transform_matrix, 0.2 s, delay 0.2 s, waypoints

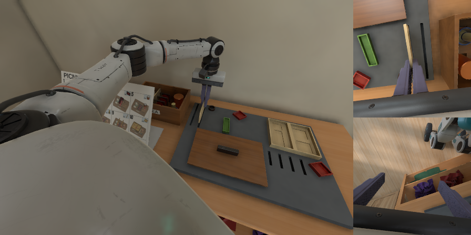R 251 -351 302, 0 0 -100, 0 100 0, 128. L 582 385 101, 1 0 -100, -49 87 0, 5. Base. Head 49 44. Camera 124 62 531, 47 54 -69, 75 -66 0
right matrix: -1.000 0.002 0.000 0.251 0.002 1.000 0.000 -0.351 0.000 0.000 -1.000 0.302; gripper: 0.128
left matrix: -0.869 -0.495 0.010 0.582 -0.495 0.869 0.002 0.385 -0.009 -0.003 -1.000 0.101; gripper: 0.005
base: 0.000 0.000 0.000
head: 0.855 0.766

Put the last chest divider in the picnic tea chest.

right matrix: -1.000 0.002 0.001 0.251 0.002 1.000 0.000 -0.351 -0.001 0.000 -1.000 0.302
left matrix: -0.868 -0.497 0.002 0.566 -0.497 0.868 -0.007 0.412 0.002 -0.007 -1.000 0.171; gripper: 0.000
